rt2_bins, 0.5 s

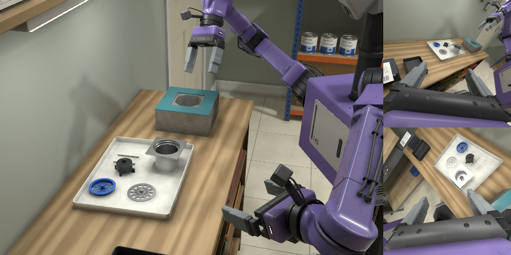R 446 -218 299, 34 45 -82, 48 -84 -26, 94. L 497 349 273, 31 -88 -37, -92 -38 13, 94. Base. Camera 749 937 793, -20 -84 -50, -97 23 0

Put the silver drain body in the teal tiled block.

0 187 152 46 67 185 36 0 128 128 128 128 128 128 0 128 128 128
